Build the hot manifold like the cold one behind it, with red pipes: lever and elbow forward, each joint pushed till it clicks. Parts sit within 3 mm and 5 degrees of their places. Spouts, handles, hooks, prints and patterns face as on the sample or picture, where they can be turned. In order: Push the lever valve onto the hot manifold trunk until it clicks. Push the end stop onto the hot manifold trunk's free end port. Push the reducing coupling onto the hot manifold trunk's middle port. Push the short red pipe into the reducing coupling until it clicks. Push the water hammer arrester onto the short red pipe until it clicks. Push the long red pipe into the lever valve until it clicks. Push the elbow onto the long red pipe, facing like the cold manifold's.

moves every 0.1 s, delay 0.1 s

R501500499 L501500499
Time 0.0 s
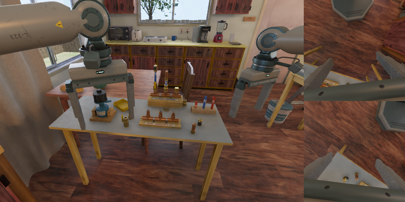C530 R592585375500600500407500464128e639514302 L468571343500600500407500464128e397516298 E478530

Re499505507
Re503517510
Re507528512
Re507533514
Re506533514
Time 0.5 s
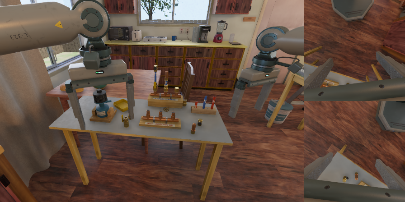C530 R592585375500600500407500464128e642522304 L468571343500600500407500464128e397516298 E478530

Re504530514
Re503527512
Re501524512
Re500521511
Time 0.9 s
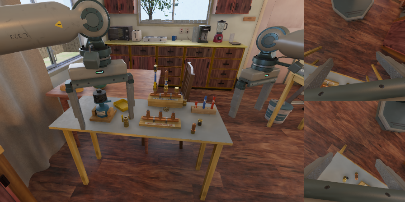C530 R592585375500600500407500464128e644532307 L468571343500600500407500464128e397516298 E478530

Re499519511
Re498517511
hold
Re497513510
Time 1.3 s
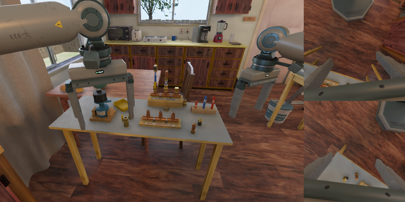C530 R592585375500600500407500464128e645539309 L468571343500600500407500464128e397516298 E478530

hold
Re497512509
R502501499e497513509
Re497511508
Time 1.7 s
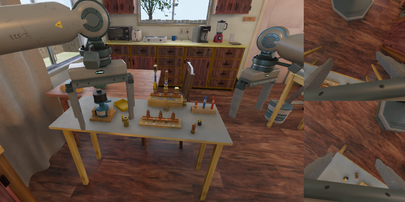C530 R592585375500600500407500464128e645543311 L468571343500600500407500464128e397516298 E478530

Re497511508
hold
Re497509507
hold
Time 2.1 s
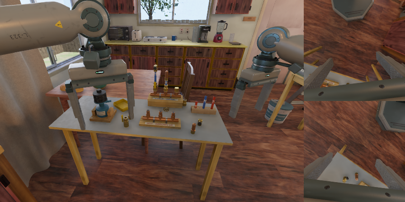C530 R592585375500600500407500464128e644546312 L468571343500600500407500464128e397516298 E478530

Re496508508
hold
hold
hold
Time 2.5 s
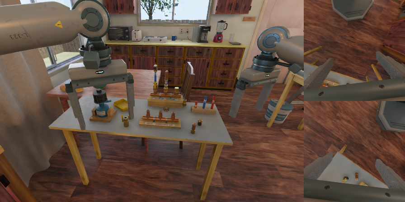C530 R592585375500600500407500464128e644549313 L468571343500600500407500464128e397516298 E478530

hold
hold
R492500499 L494499497
R480500498e491486510 L485499494
